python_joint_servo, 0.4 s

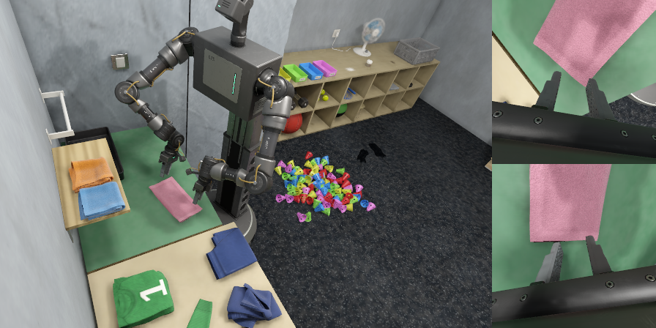R joints 61 15 -129 106 -41 -61 64, 363 -119 838, 39 6 -92, 88 25 40, 36. L joints 33 23 -82 103 -64 -72 72, 358 122 839, 34 1 -94, -90 -29 -33, 38. Torso joints 935. Base. Camera 1062 803 2058, -61 -39 -69, -64 75 15
right.servo_j([1.064, 0.255, -2.246, 1.844, -0.712, -1.071, 1.113])
right.gripper.move(0.036)
left.servo_j([0.580, 0.410, -1.436, 1.799, -1.121, -1.255, 1.263])
left.gripper.move(0.038)
torso.move(0.935)
base.move(0.000, 0.000, 0.000)

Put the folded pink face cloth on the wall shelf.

right.servo_j([1.126, 0.290, -2.187, 1.757, -0.665, -0.797, 0.726])
right.gripper.move(0.041)
left.servo_j([0.501, 0.309, -1.183, 1.700, -1.429, -1.223, 1.594])
left.gripper.move(0.043)
